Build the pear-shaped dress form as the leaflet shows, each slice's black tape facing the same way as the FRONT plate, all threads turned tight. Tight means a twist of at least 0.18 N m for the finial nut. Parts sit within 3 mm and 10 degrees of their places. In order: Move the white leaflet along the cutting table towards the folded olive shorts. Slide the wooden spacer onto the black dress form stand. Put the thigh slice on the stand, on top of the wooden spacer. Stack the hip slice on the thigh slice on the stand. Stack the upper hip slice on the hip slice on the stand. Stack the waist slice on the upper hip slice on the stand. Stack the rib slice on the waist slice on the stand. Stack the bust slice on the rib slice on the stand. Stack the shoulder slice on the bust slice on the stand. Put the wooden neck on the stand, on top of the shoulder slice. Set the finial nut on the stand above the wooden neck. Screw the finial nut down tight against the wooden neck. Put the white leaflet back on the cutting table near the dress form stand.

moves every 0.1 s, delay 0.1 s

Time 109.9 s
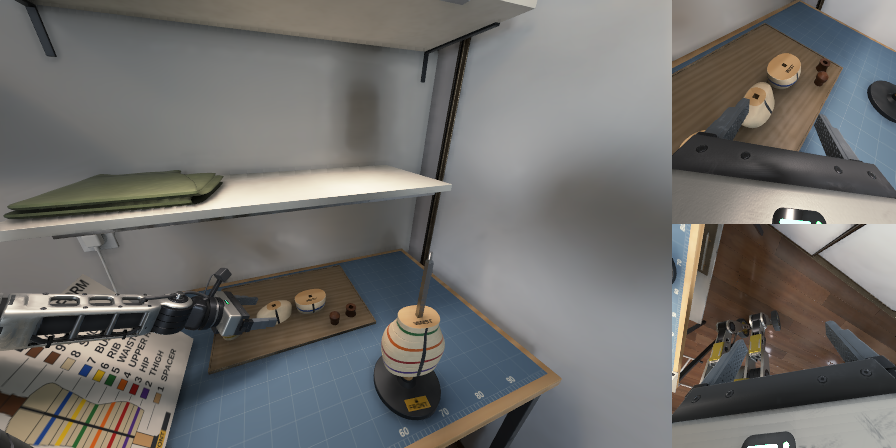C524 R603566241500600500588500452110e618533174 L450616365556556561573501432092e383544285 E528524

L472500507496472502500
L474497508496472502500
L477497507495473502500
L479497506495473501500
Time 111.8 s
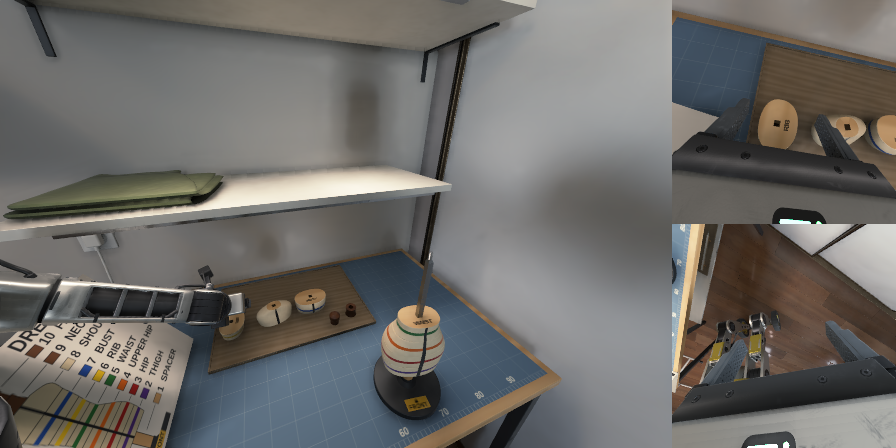C524 R603566241500600500588500452110e618533174 L424620372480569569596500528092e389543296 E528524

hold
hold
L500510501
L500521501499501500500
L500528501
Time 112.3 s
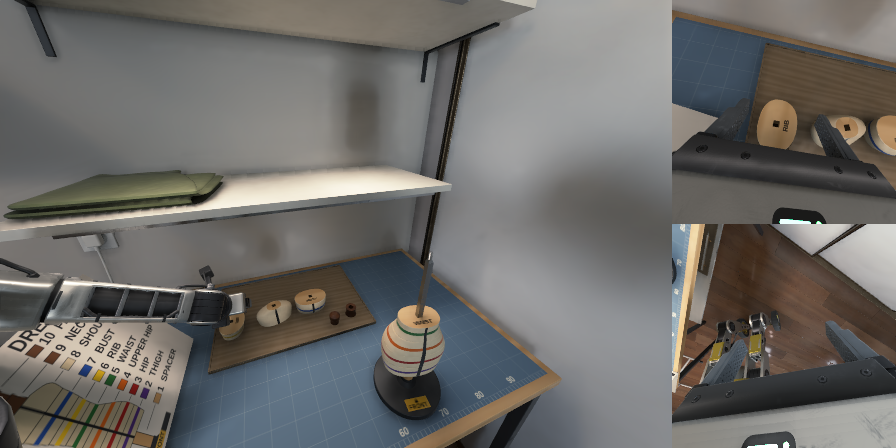C524 R603566241500600500588500452110e618533174 L425622372480569569596500528092e389544297 E528524

L499529500
L500524500
L500517500
L500508500
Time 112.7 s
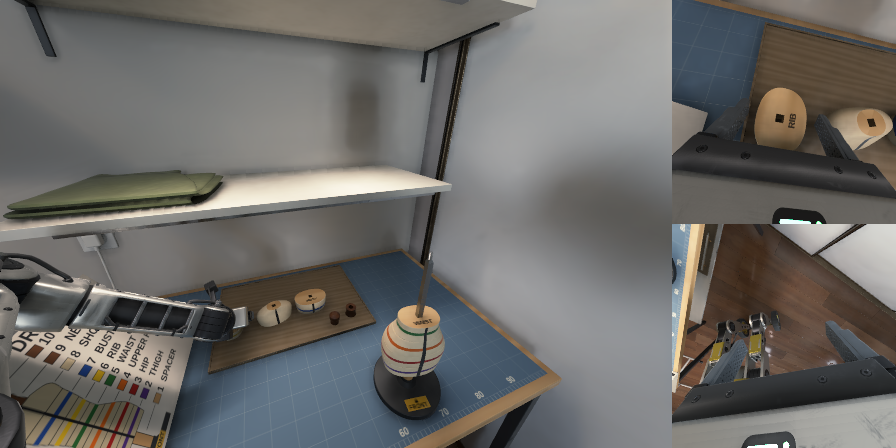C524 R603566241500600500588500452110e618533174 L425633373480570569596501527092e393547302 E528524

hold
L500500500
L500500500500500500460
L500500500500500500460
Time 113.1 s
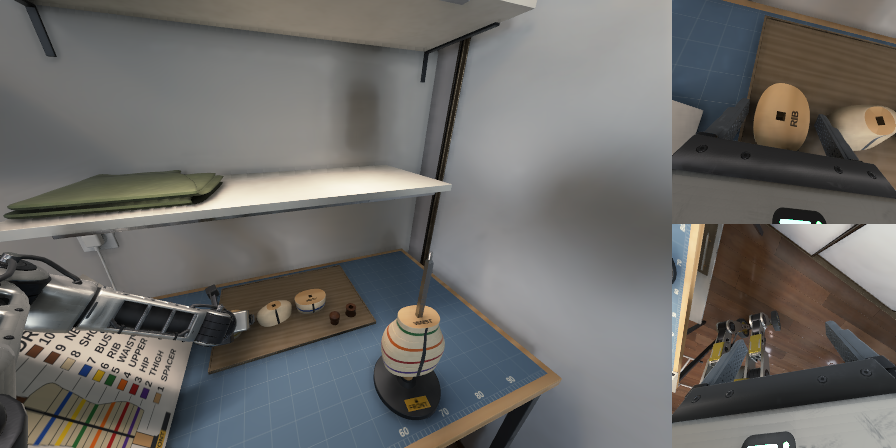C524 R603566241500600500588500452110e618533174 L424635373480570569596501527092e394548303 E528524

L500500500500500500460
L500500500500500499490
L500500500500500499490
L500500500500500500490
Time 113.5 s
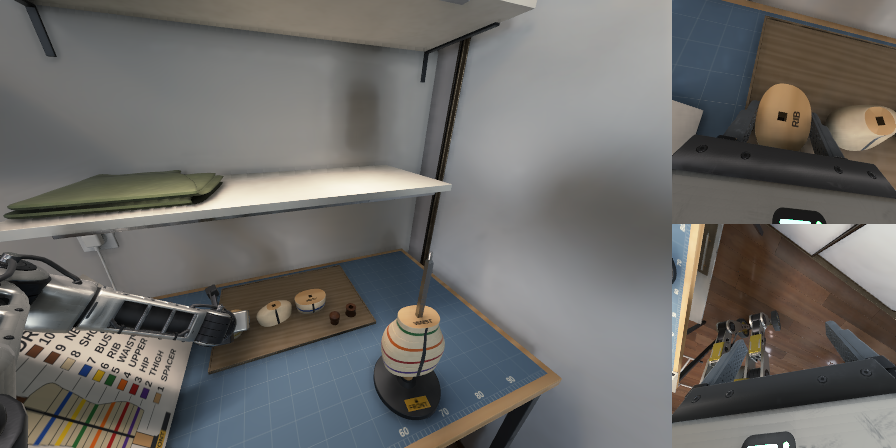C524 R603566241500600500588500452110e618533174 L424635373480570569596500527066e394547303 E528524

hold
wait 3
L501492500
L500483500
L500474500
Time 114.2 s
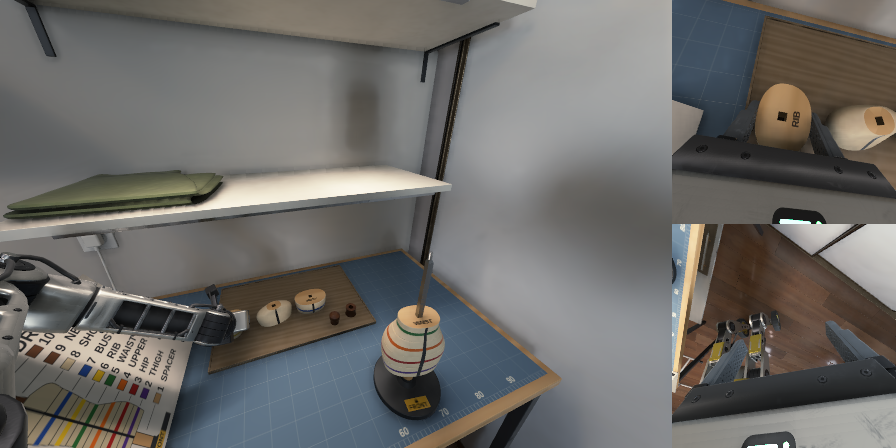C524 R603566241500600500588500452110e618533174 L425634373480570569596500527066e394547302 E528524

L501469501501502500500
L508468500502509500500
L517470498504516499500
L524478495505523498500
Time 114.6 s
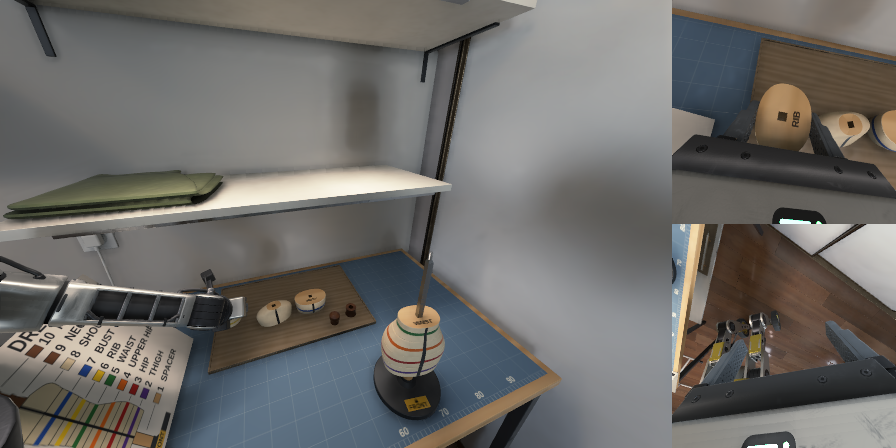C524 R603566241500600500588500452110e618533174 L426622373484569571598500522066e389544296 E528524

L528486494506526498500e490497480
L529491493507527498500e492499483
L530491491507528497500e494499485
L530491489506528497500e494497488
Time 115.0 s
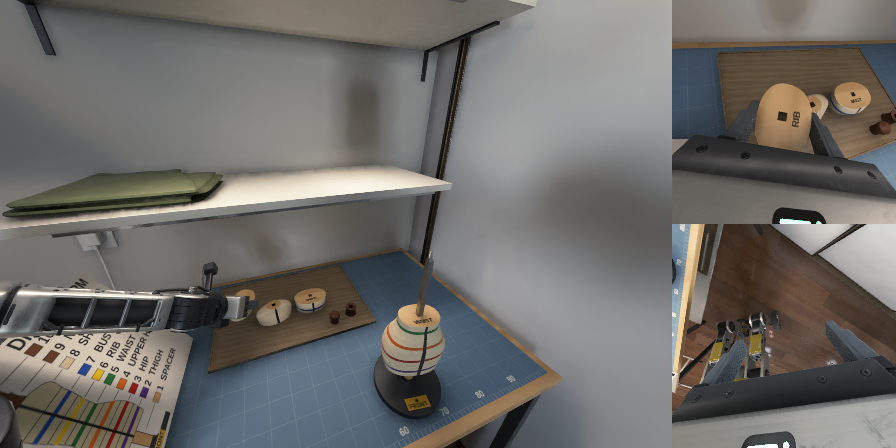C524 R603565241500600500588500452110e618533174 L437614370513562577599497486066e384541288 E528524

L531490487505527497500e496499491
L533488485505527496500
L535484483505528496500
L538480480504528497500
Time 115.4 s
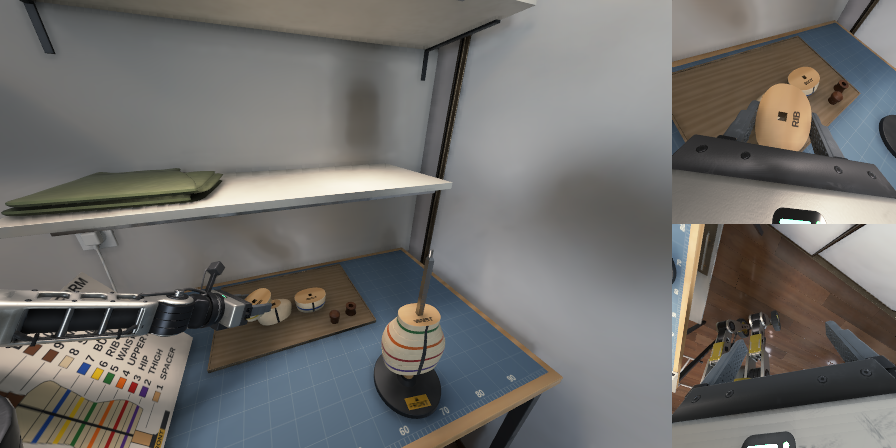C524 R603565241500600500588500452110e618532174 L453608364550553568582495443066e382540283 E528524

L540475479504527497500
L537475482502522498500
L531477485501517500500
L529478486500515500500
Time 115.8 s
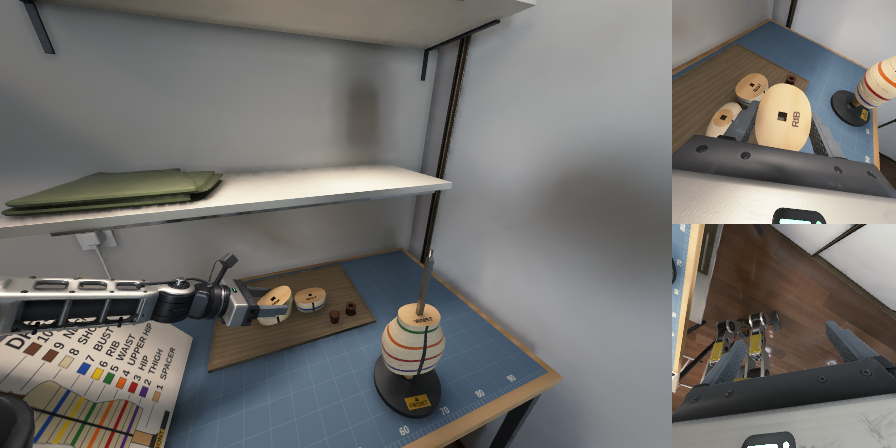C524 R603565241500600500588500452110e618532174 L466599356571549550559497419066e383536285 E528524

L531474487500513501500e504496508
L533470488500512502500
L535465489500511503500
L535463490499510504500
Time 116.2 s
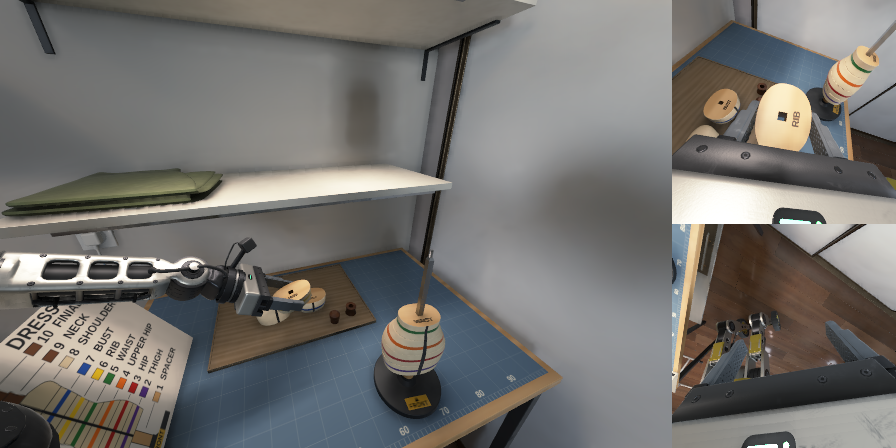C524 R603565241500600500588500452110e618532174 L480589350579550535541498409066e385534289 E528524

L535460493499509505500
L534458494499508505500e515531525
L533457497499506506500e524534533
L532457498499505506500e534531539
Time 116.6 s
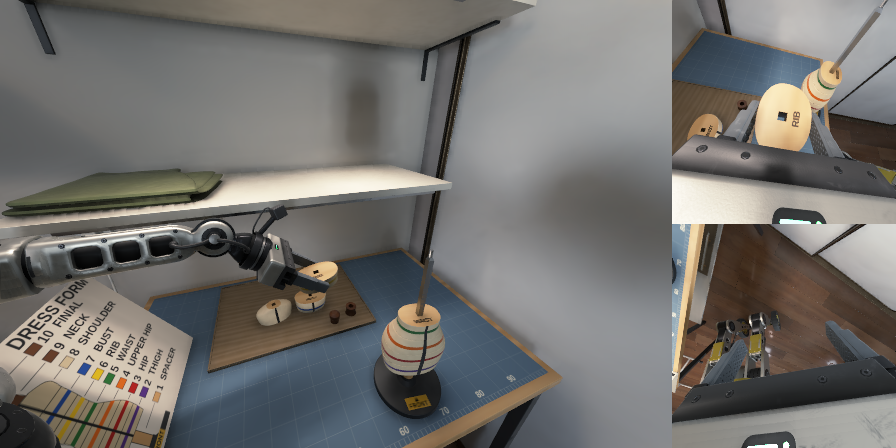C524 R603565241500600500588500452110e618533174 L494573346579557523528499404066e389542296 E528524

L531458499499505506500e542521542
L529459499499505506500e548512541
L527463499499504506500e547500536
L523468500499503505500
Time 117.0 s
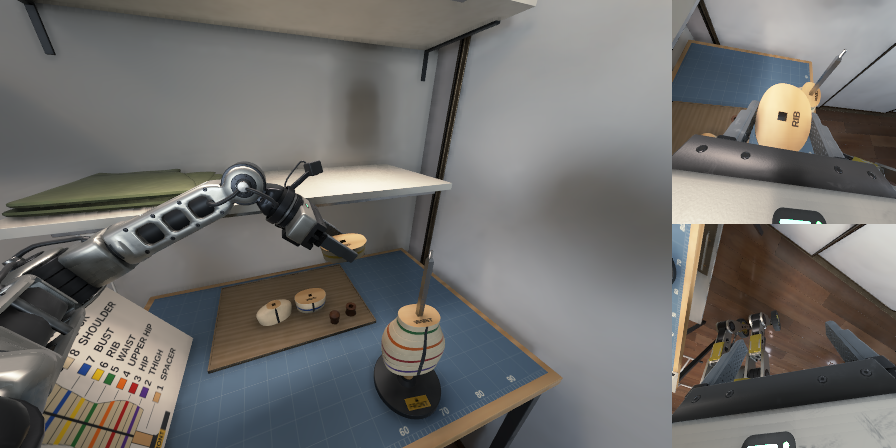C524 R603565241500600500588500452110e618533174 L507555346575564516521500402066e406552313 E528524

L518474500500502504500
L513481500500502503500
L508488500
L504495500
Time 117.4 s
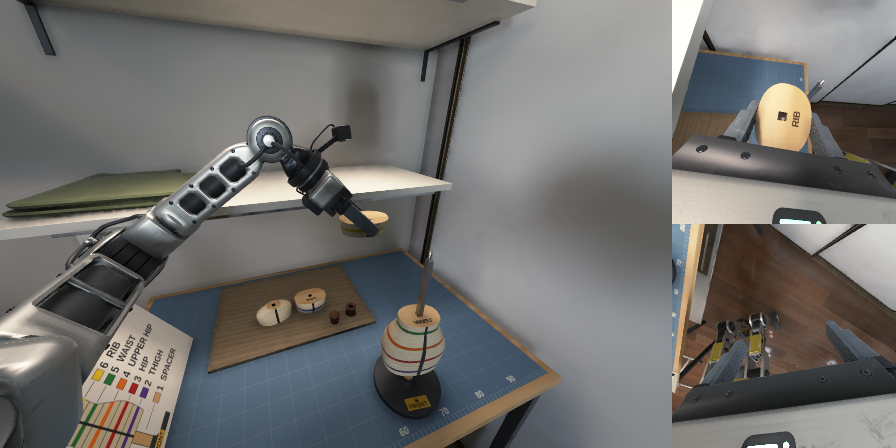C524 R603566241500600500588500452110e618533174 L516543346571569513517500402066e421549323 E528524

L501498500500500500500
L500500500
hold
hold
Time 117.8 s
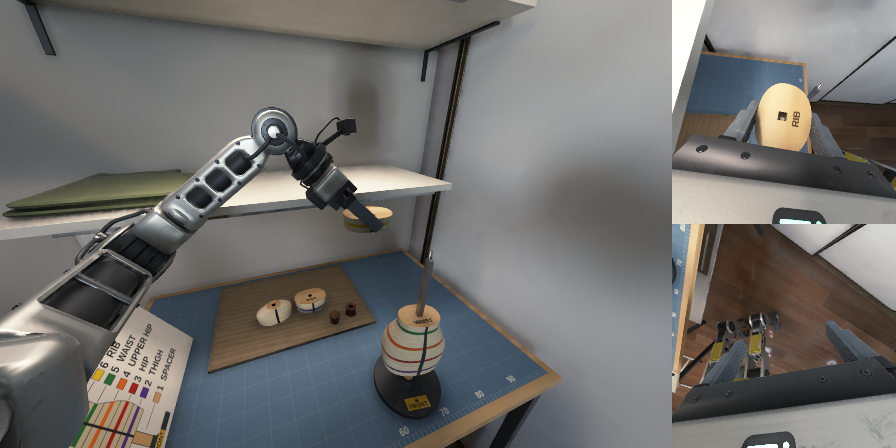C524 R603566241500600500588500452110e618533174 L517542346571569512517500401066e423548324 E528524

hold
L508499496
L517499492
L525499488
L530499485
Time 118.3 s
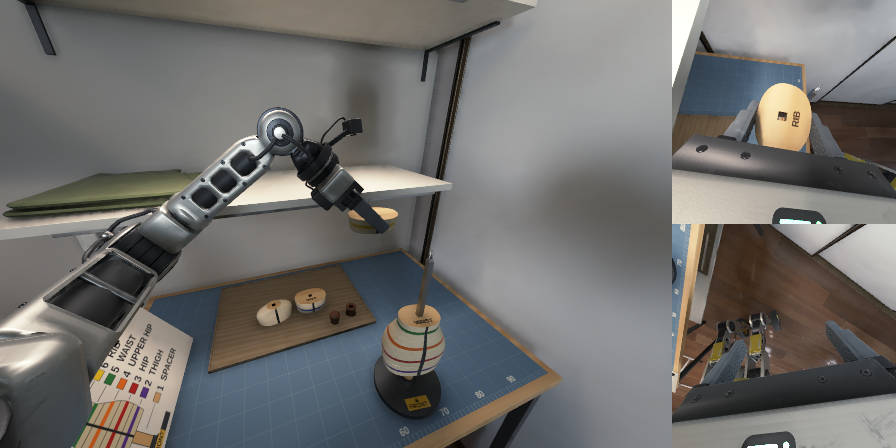C524 R603566241500600500588500452110e618533174 L520542344571569512517500401066e425548325 E528524

L534500483
L536501482
L532502484501500500500
L525503488
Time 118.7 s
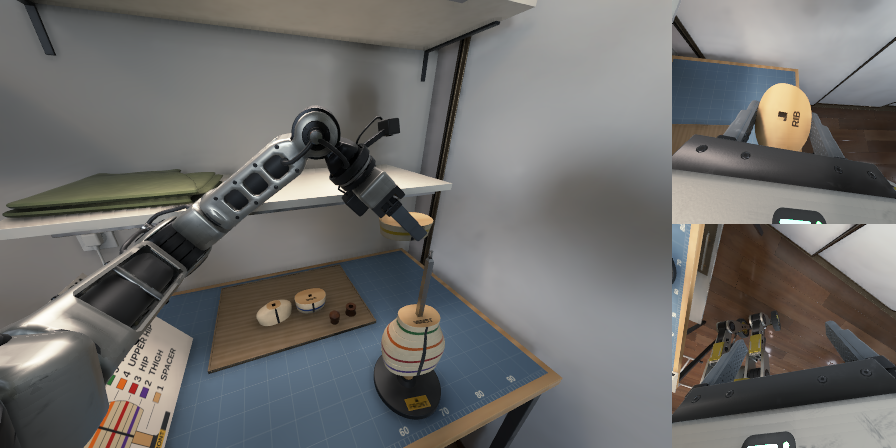C524 R603566241500600500588500452110e618533174 L534542337571569512517500401066e437547328 E528524

L517504492500500500500
L511505494
L507506496
L504507498
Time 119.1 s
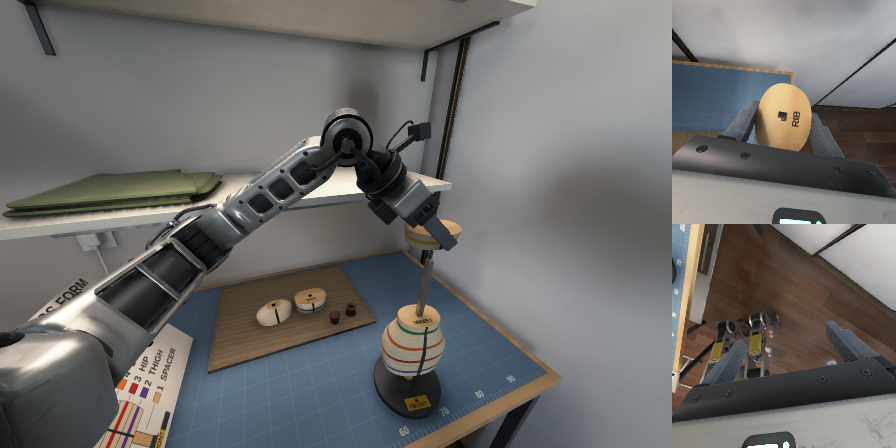C524 R603566241500600500588500452110e618533174 L542544333571570513517501401066e444546329 E528524

L502508499
L501509500
L500510500
L499512500
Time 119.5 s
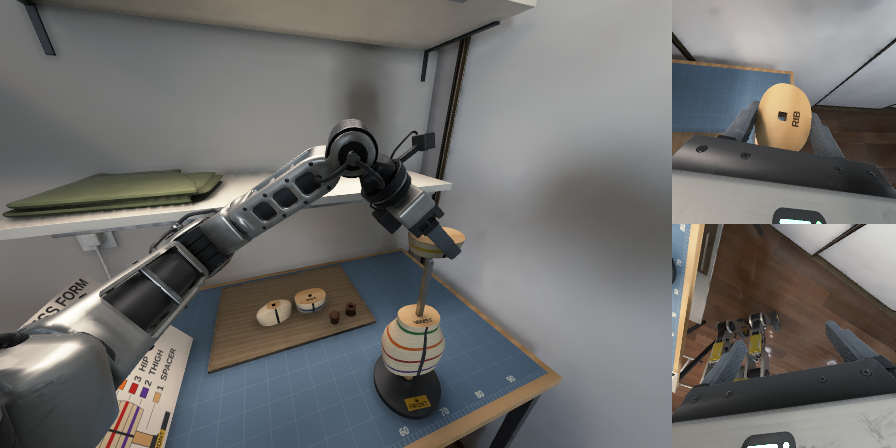C524 R603566241500600500588500452110e618533174 L544547333571570513517500401066e444548329 E528524

L499513500
L500514500
L500517500
L500521500
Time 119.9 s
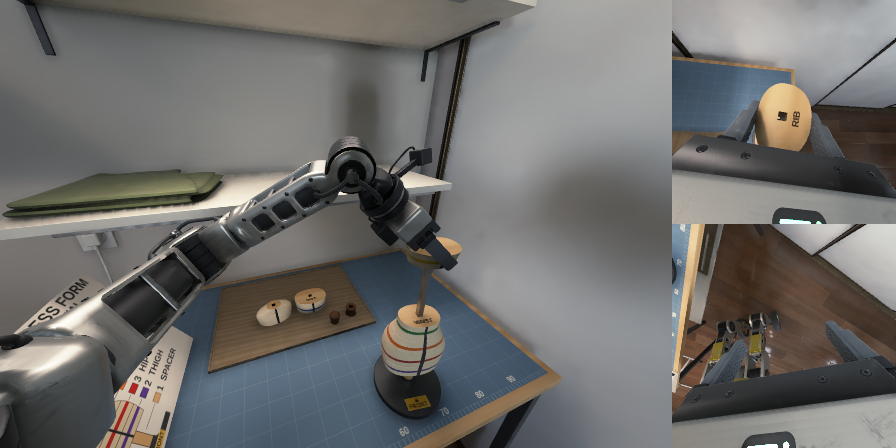C524 R603566241500600500588500452110e618533174 L543553332571570513517500401066e443551329 E528524

L501528500
L501534500
L500539500
L500541500
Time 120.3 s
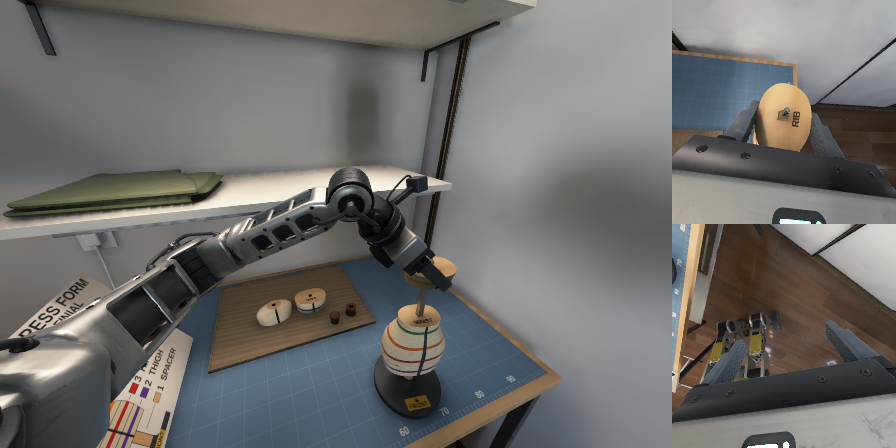C524 R603565241500600500588500452110e618533174 L543564332571570513517501401066e440557327 E528524

L500537500
L501531500
L501522500
L500516500500500501520
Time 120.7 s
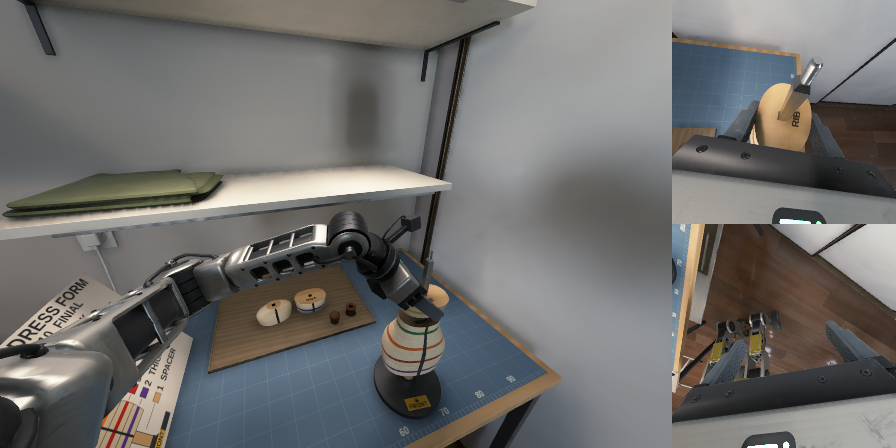C524 R603565241500600500588500452110e618533174 L543581332571570513517500401066e436566324 E528524

L500508500
L501502500500500500500
hold
hold
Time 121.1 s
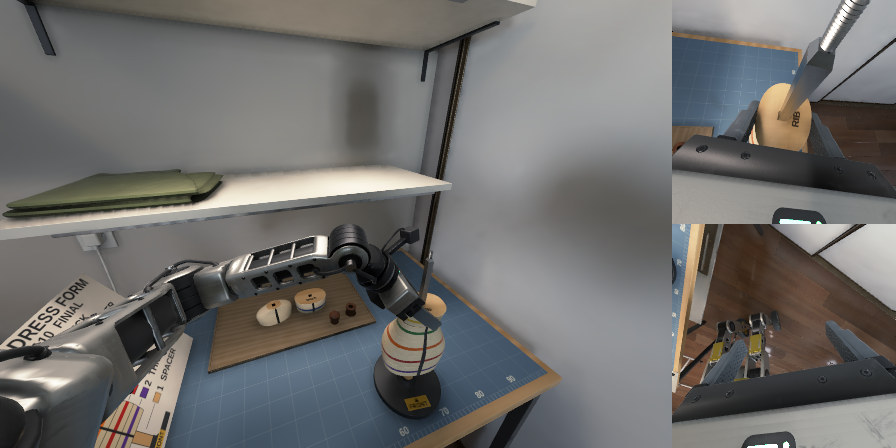C524 R603566241500600500588500452110e618533174 L543584332570570513517501401068e436566323 E528524

hold
hold
hold
L493493499
L486486498
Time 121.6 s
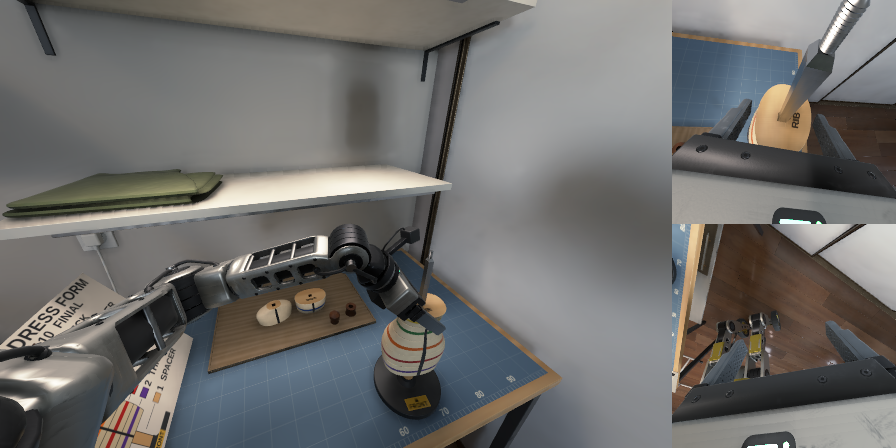C524 R603566241500600500588500452110e618533174 L543584332570570512517500401086e436566323 E528524

L479479496
L475479497
L471488505500499500500
L468502514500499500514
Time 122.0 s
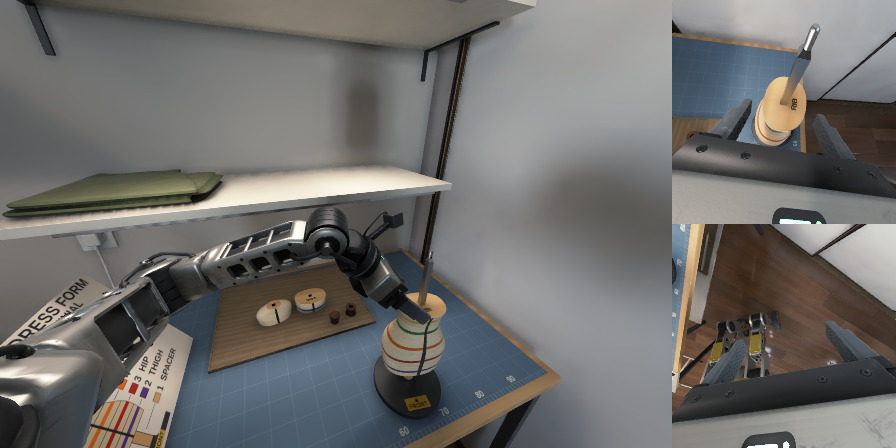C524 R603566241500600500588500452110e618533174 L534575332570570513517501402086e429562323 E528524

L466516522499499499500
L467524528499498499500
L469529531
L471530532499498500500
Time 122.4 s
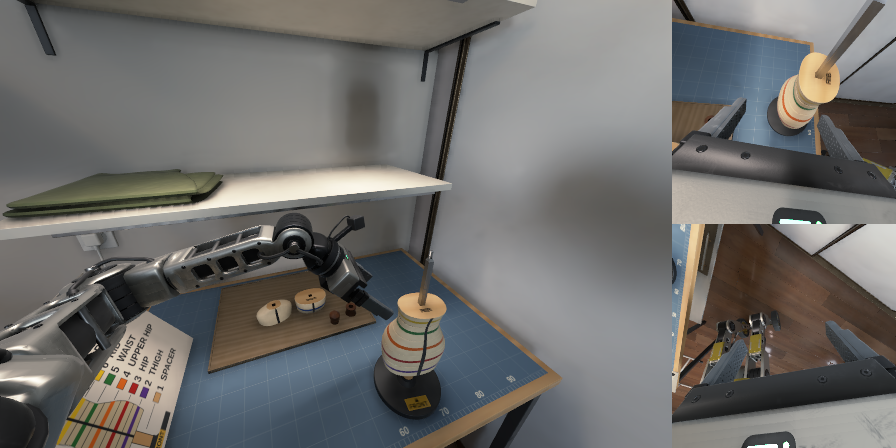C524 R603565241500600500588500452110e618533174 L520583342571569514520500402100e415561317 E528524

L474531534499497499500
L476531536500497499500
L477529538500497500500
L477526540500497501500
